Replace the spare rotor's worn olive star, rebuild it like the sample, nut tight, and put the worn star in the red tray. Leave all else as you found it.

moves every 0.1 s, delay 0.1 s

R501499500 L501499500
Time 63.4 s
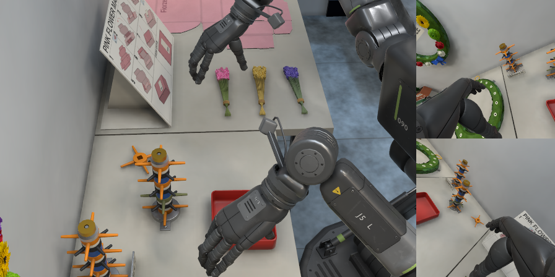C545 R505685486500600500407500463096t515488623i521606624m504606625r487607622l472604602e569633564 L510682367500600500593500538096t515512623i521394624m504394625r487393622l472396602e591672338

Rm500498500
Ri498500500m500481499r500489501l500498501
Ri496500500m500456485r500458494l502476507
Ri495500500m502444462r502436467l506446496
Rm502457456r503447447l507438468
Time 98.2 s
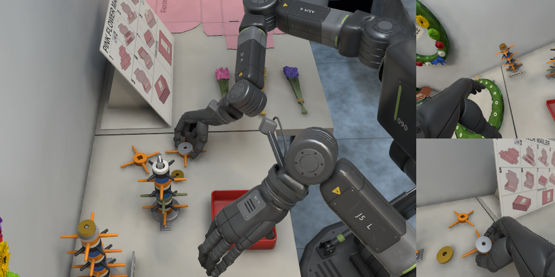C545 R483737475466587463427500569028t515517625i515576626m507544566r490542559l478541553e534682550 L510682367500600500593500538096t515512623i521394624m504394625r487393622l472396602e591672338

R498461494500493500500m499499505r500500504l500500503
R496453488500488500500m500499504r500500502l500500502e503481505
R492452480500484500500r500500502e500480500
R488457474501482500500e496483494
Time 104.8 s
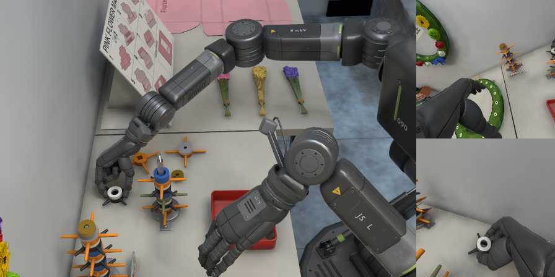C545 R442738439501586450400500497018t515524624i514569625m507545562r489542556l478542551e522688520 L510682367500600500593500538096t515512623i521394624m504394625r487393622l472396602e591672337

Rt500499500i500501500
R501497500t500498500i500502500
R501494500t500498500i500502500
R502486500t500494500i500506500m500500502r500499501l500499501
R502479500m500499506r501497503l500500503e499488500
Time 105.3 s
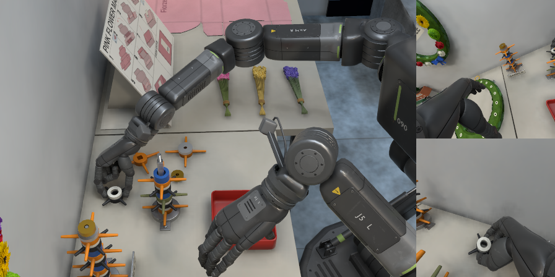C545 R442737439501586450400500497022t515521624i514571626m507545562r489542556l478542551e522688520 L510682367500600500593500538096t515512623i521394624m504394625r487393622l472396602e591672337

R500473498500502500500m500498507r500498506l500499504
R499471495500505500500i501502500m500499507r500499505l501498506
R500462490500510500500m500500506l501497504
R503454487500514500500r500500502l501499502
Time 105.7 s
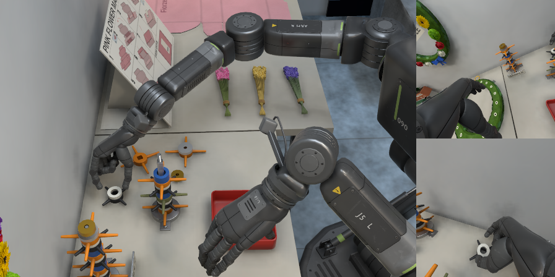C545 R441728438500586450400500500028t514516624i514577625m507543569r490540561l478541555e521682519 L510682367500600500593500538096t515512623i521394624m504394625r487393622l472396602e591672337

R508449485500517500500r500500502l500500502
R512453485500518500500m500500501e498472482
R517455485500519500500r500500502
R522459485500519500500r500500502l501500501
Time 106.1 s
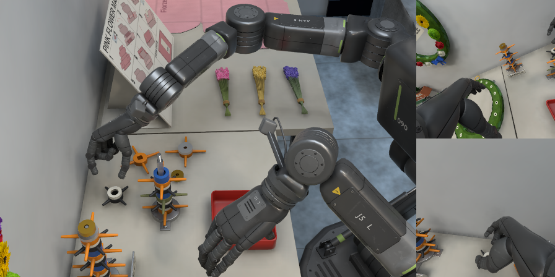C545 R443709432489586451403500522029t515516624i515577626m507543573r490540564l478540559e521673515 L510682367500600500593500538096t515512623i521394624m504394625r487393622l472396602e591672337

R529464486500519500500
R534470487501518500500
R541479491501518499500e503481485
R546490494500517499500e502486487
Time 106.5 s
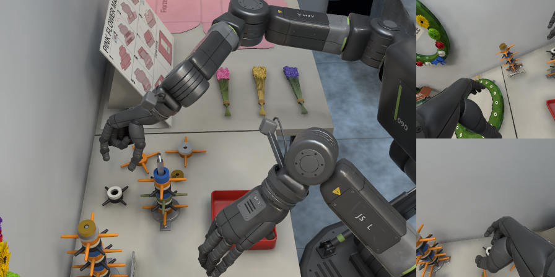C545 R453695427476586456412500547029t515516624i515577626m507543574r490540565l479540560e521663508 L510682367500600500593500538096t515512623i521394624m504394625r487393622l472396602e591672337

R545504501500515500500e501494494
R538516505500513500500e499503496
R525520507500509499500e499506500
R513522505
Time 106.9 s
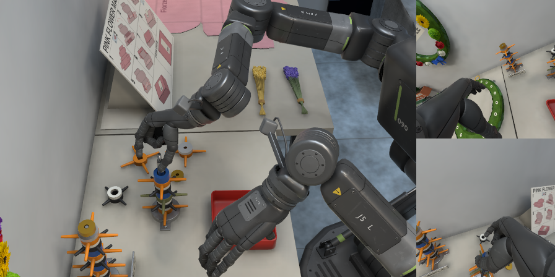C545 R470694427466586462425499566029t515516624i515577626m507543574r490540565l479540560e522660505 L510682367500600500593500538096t515512623i521394624m504394625r487393622l472396602e591672337

R505525503500501499500
R502532502
R501527501
R501518500
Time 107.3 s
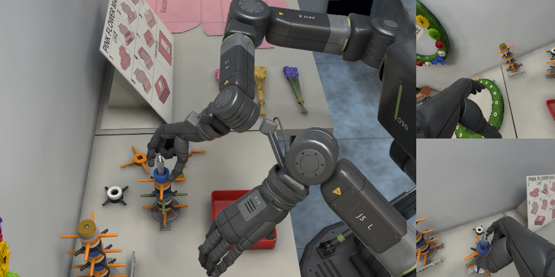C545 R473707428465586463427500568029t515516624i515577626m507543574r490540565l479540560e520666506 L510682367500600500593500538096t515512623i521394624m504394625r487393622l472396602e591672338

R501508500
hold
hold
hold
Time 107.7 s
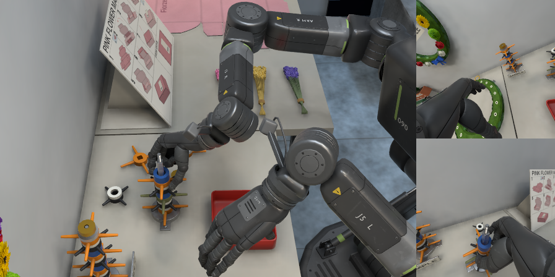C545 R473710428466586463427500568029t515516624i515577626m507543574r490540565l479540560e520668506 L510682367500600500593500538096t515512623i521394624m504394625r487393622l472396602e591672338

R501500501t501503500i500497500
R501500502500501500500t501509500i500491500
Rt500512500i500488500
Rt500502500i500498500
Rt500505499i500495499m500500499r500500499l500500499
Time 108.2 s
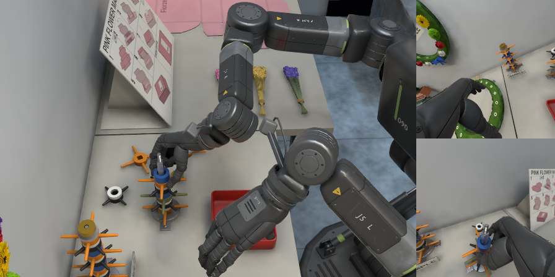C545 R473711428465586463428500569019t515523625i515571626m507543574r490540565l479540560e520668506 L510682367500600500593500538096t515512623i521394624m504394625r487393622l472396602e591672337

R501497500t500509497i501491497m500500497r500500497l500500497
R501488501t501511497i501489497
R501476501t501511497i502488497m500500497r500500497e502485500
R501462501500500500500t501511498m500500497r500500497l501501498
R502454500i501489498m500500497l501501498
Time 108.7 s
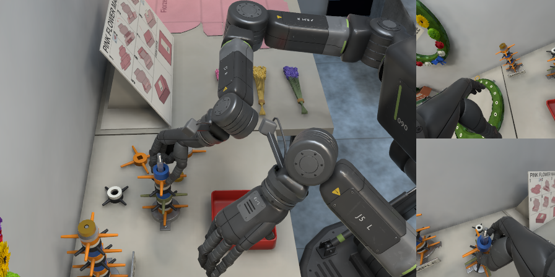C545 R473707428465586463428500569018t515524624i515570625m507543571r490540562l479540557e521665506 L510683367500600500593500538096t515512623i521394624m504394625r487393622l472396602e591672337

R502453500m500500497r500500497l501501498
R501458500m500500497r500501497l500500498
R502470500
R504482498m500500497r500501498l500500498
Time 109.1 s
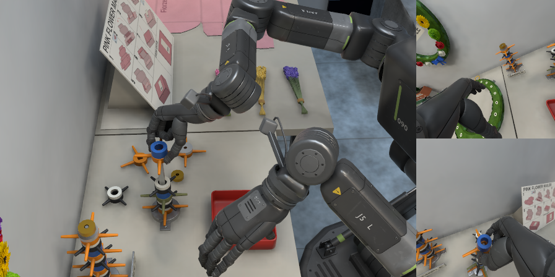C545 R473689428466587464428500569017t515524624i515570625m507543567r490540559l479541554e522657505 L510682367500600500593500538096t515512623i521394624m504394625r487393622l472396602e591672337

R513494492e502493493
R522502484
R530514477m500501498r500501499l500501498
R531526473
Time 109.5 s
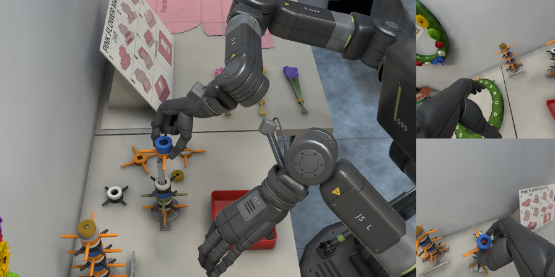C545 R477685425466587464427500569017t515524624i515570625m507543564r490541557l478541553e523654502 L510683367501600500593499538096t515512623i521394624m504394625r487393622l472396602e590672337

R522538473
R510544476m500501500r499501499e498521476
R498546478e499522477
R491546477e500525476
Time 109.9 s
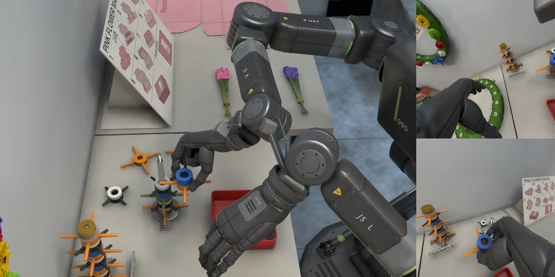C545 R486700414465587464428500569018t515524624i515570625m507545563r490542556l478542551e522661492 L510682367500600500593500538096t515512623i521394624m504394625r487393622l472396602e591672338

R487545474e502527471
R486542471e505526468
R489541472e508525468
R494543475e509526471
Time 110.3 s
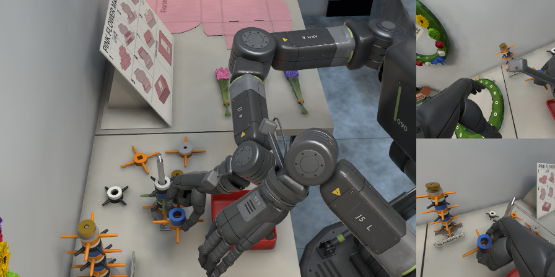C545 R481720401466587464428500569018t515524624i515570625m507545563r489542556l478542551e524673477 L510682367500600500593500538096t515512623i521394624m504394625r487393622l472396602e591672338

R498538484e508523480
R500530494
R500519500
R500514502
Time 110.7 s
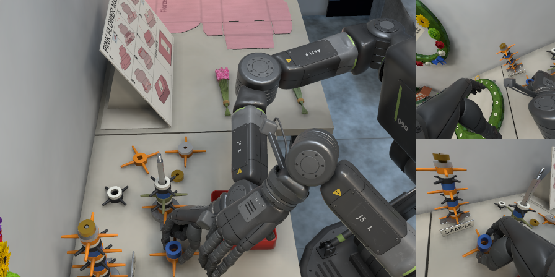C545 R479734395466587464428500569018t515524624i515570625m507545563r489542556l478542551e526680472 L510682366500600500593500538096t515512623i521394624m504394625r487393622l472396602e591672337

R500506501
hold
hold
hold
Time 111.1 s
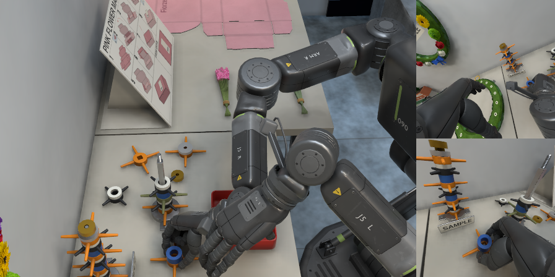C545 R479738395465587464428500569018t515524624i515570625m507545563r489542556l478542551e526682471 L510682367500600500593500538096t515512623i521394624m504394625r487393622l472396602e591672337

hold
hold
R500499502
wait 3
Rt500505499i501494499
R501498502t499500500i500499500
Rt500499500i500501500
R500498501t500499500i500502500
R500497501t500498500i500502500
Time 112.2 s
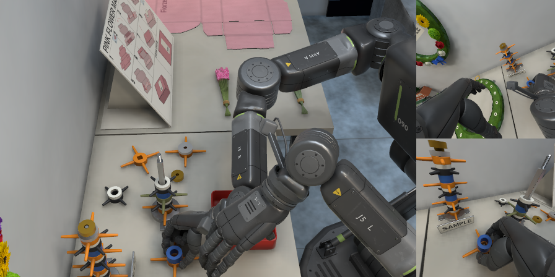C545 R479738396465587464428500569020t515522624i515571625m507545563r489542556l478542551e526682472 L510682367500600500593500538096t515512623i521394624m504394625r487393622l472396602e591672337

R501494501t500497500i500503500
R501485501t500495500i500505500m500499504r500500503l500499503
R501475501500499500500m500499506r500499504
R501462502500496500500t500497500r501497504l501498506e497478507
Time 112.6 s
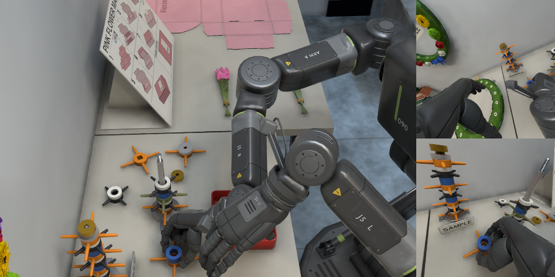C545 R479736396465587464428500569025t515520624i515574625m507545564r489542556l478541551e526681472 L510682367500600500593500538096t515512623i521394624m504394625r487393622l472396602e591672337

R502452503500493500500m499500506r500499505l501499504e495472513
R501446507500489500500m499500505r500500504l500500503e494470521
R501446512500486500500m500500505r500500504l500500502e493472529
R499447518500484500500r500500502l500500502e494472537
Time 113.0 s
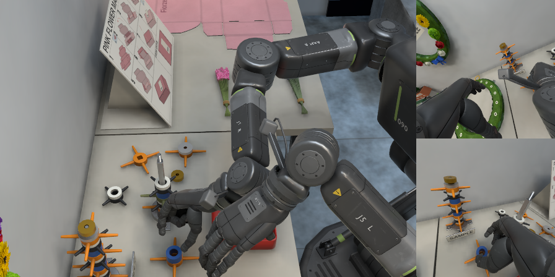C545 R480718396469587461421500562029t515517624i515577625m506544571r490540563l478540557e524671478 L510683367500600500593500538096t515512623i521394624m504394625r487393622l472396602e591672337

R497451523500482500500r500500502
R494455529500482500500r500500502
R492462535500482499500
R489473541500482499500l501499501
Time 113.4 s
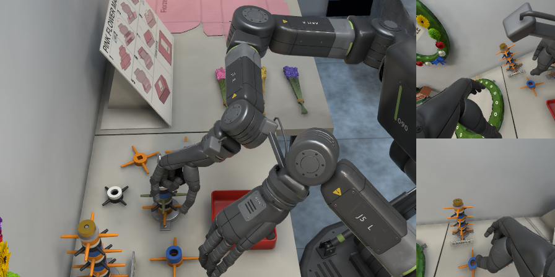C545 R479698405479587455409499541029t515517624i515577625m507544574r490540565l478540559e522661495 L510682367500600500593500538096t515512623i521394624m504394625r487393622l472396602e591672337

R486484545500482500500e502503557
R487500543500484500500e504509552
R489514537499485500500e505515545
R493531525500486500500e504521534
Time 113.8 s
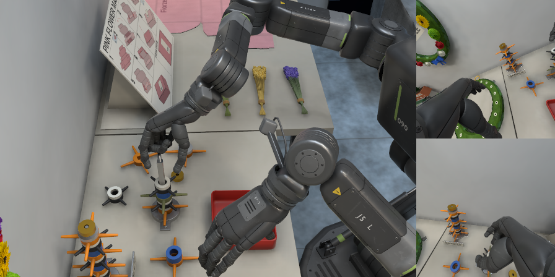C545 R474691422491587451402500518029t515517624i515577625m507544574r490540566l479539560e522661517 L510682367500600500593500538096t515512623i521394624m504394625r487393622l472396602e591672337

R496541516500487500500e502524522
R500545506500490500500e501524513
R501540501500494500500e500520506
R502530499500497500500
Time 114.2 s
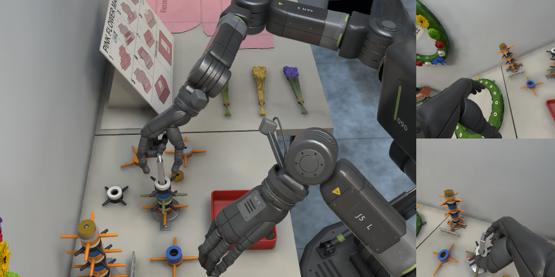C545 R472707429500587450400500500029t515517624i515577625m507544574r490540566l479539560e524670528 L510682367500600500593500538096t515512623i521394624m504394625r487393622l472396602e591672337

R502520499
R501508500
hold
hold
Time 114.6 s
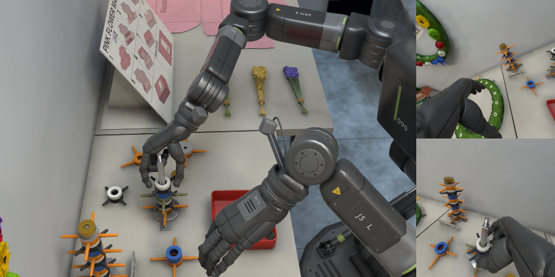C545 R472716429502587450400501497029t515517624i515577625m507544574r490540566l479539560e524675529 L510682367500600500593500538096t515512623i521394624m504394625r487393622l472396602e591672337

hold
R501499500
hold
R501499499
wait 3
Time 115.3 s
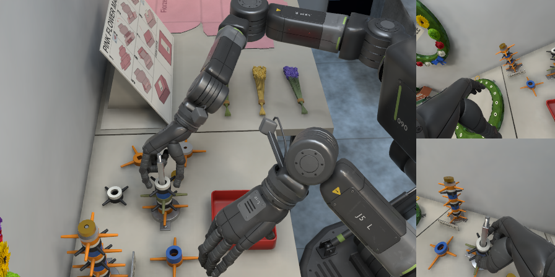C545 R472716429502587450400501497029t515517624i515577625m507544574r490540566l479539560e524675528 L510682367500600500593500538096t515512623i521394624m504394625r487393622l472396602e591672338

R502499499t500505500i500494500
R502498498500500501500t500511500i500489500
Rt500512500i500488500
Rt500503499i500496499r500500499
Rt501505499i502494498m500500498r500500497l500501498
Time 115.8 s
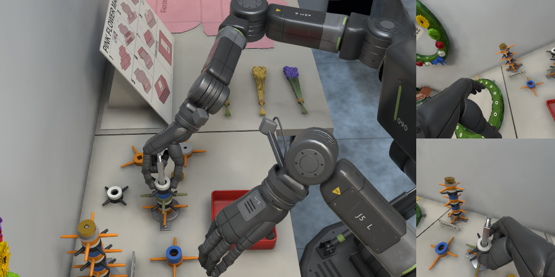C545 R472716428501587450400500497018t515524625i514570626m507544574r490540566l479539560e523675528 L510682367500600500593500538096t515512623i521394624m504394625r487393622l472396602e591672338

R501497500t501509498i502489497m500500497l501500497
R501486500t501510498i502490498r500500497
R501473500t501511498i501489498m500500497r500500497l501500497
R502459500m500500497r500500497
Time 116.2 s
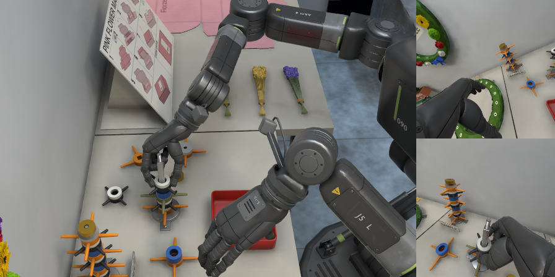C545 R472713428501587450400500497018t515524624i516569625m507544571r490540563l479539557e523674528 L510682367500600500593500538096t515512623i521394624m504394625r487393622l472396602e591672337

R502450500m500500497r500500497l500500498e501477496
R501447500m500500497r500500497l500500498e502475496
R501449500e502476494
R502461500i501488497m500500497r500501497l500501498
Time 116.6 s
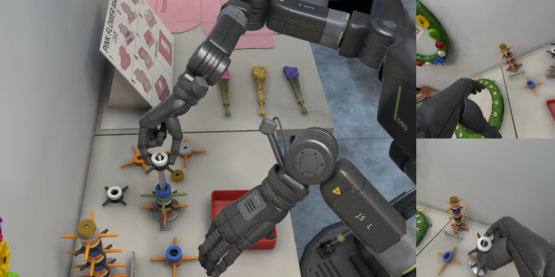C545 R472694428501587450400500497017t515524624i515569625m507544568r490540560l479539554e524666527 L510682367500600500593500538096t515512623i521394624m504394625r487393622l472396602e591672337

R503475501
R510489505m500500497l500501498
R519498510
R532507518m500501498r500501499l500501499
